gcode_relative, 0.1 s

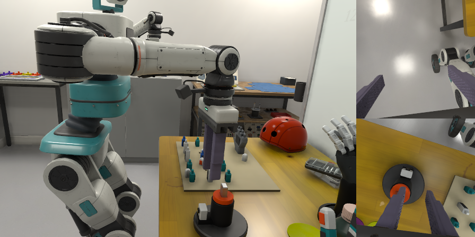R 390 -427 138, 1 0 -100, -16 99 0, 40. L 220 380 275, 0 0 -100, 0 -100 0, 128. Base. Camera 265 -973 432, 7 95 -29, 100 -5 5

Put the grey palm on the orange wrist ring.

T1 G91 G1 X11.6 Y23.6 Z8.8 A0.1 B-0.1 C4.8 S46.3
